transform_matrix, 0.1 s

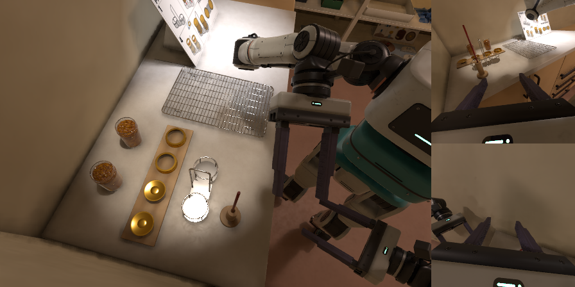R 470 -160 1236, 67 56 -48, 68 -73 10, 70. L 386 -72 1016, 10 -93 -36, -99 -10 -1, 92. Base. Camera 671 -191 1621, -36 -32 -88, -71 70 4
right matrix: 0.297 0.676 0.674 0.470 0.392 -0.730 0.560 -0.160 0.871 0.098 -0.482 1.236; gripper: 0.070
left matrix: 0.030 -0.995 0.100 0.386 -0.361 -0.104 -0.927 -0.072 0.932 -0.008 -0.362 1.016; gripper: 0.092
base: 0.000 0.000 0.000

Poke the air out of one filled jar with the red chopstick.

right matrix: 0.403 0.602 0.689 0.472 0.358 -0.797 0.487 -0.204 0.842 0.051 -0.537 1.208
left matrix: 0.030 -0.994 0.101 0.386 -0.362 -0.105 -0.926 -0.072 0.932 -0.009 -0.363 1.016
